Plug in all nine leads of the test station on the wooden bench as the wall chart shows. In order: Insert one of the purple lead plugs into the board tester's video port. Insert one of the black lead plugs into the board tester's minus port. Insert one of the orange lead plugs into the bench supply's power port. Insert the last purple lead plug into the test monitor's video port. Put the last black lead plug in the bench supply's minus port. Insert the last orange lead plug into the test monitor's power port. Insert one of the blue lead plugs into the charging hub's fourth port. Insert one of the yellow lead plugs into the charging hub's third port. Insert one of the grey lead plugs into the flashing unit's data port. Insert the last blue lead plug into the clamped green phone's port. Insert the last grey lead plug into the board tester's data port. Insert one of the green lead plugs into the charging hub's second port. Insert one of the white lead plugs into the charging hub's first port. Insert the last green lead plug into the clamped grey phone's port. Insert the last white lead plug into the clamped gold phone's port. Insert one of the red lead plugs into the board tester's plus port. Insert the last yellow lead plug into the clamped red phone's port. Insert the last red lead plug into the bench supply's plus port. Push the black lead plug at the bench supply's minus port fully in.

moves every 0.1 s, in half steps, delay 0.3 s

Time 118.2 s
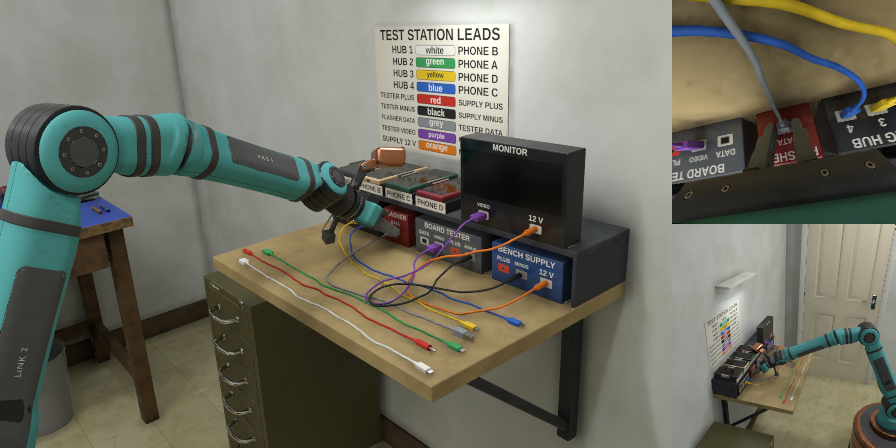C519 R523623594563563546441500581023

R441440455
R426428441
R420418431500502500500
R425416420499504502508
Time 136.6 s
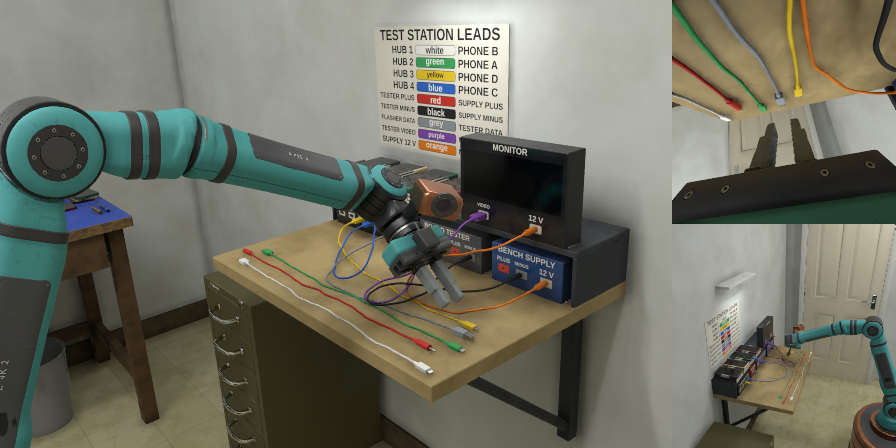C519 R540618489546565439580500560020

R501528494
R501516498
hold
R498502499
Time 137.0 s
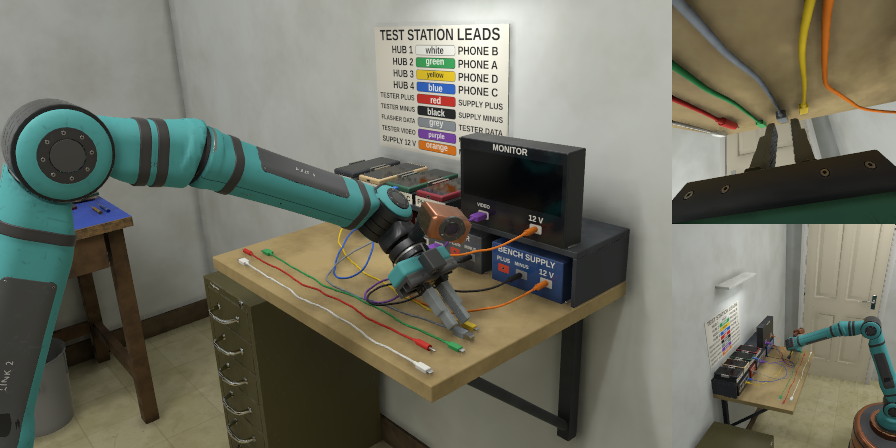C519 R542627486547565440579500562020

hold
R498498499500500500480
hold
hold
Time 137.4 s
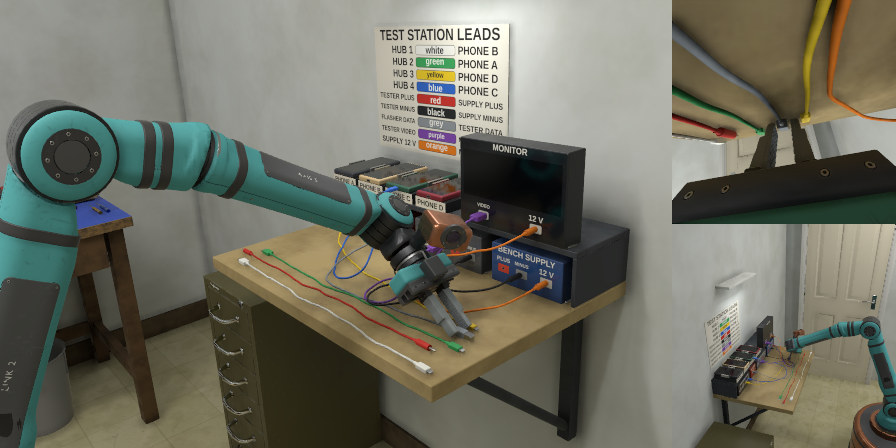C519 R543630486547565440579500562020

hold
R497486501500496500500
R496466502500490500500
R495448504498480499500
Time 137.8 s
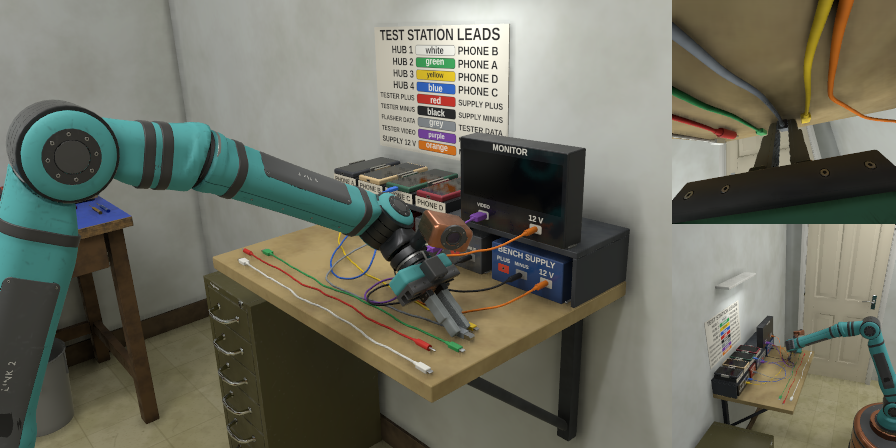C519 R543630486547565440579500562013

R494438506500470500500
R493438508501462498500
R495438509501458498500
R495450509501464498500
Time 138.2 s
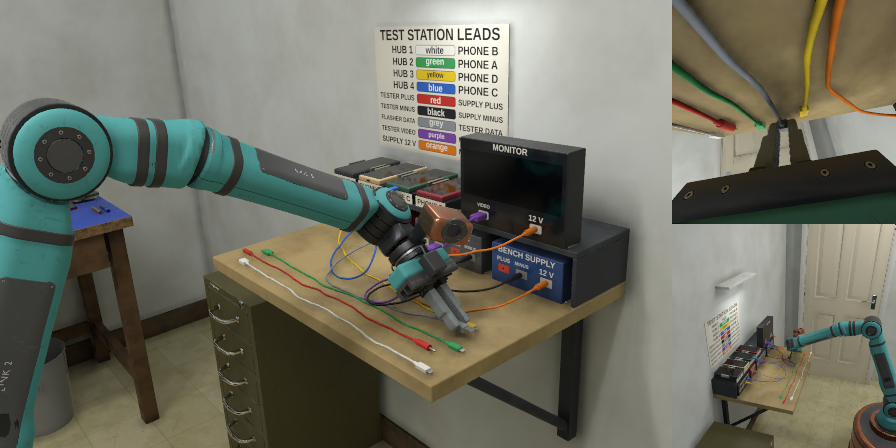C519 R543626486550565442576500565013

R497468505
hold
hold
hold
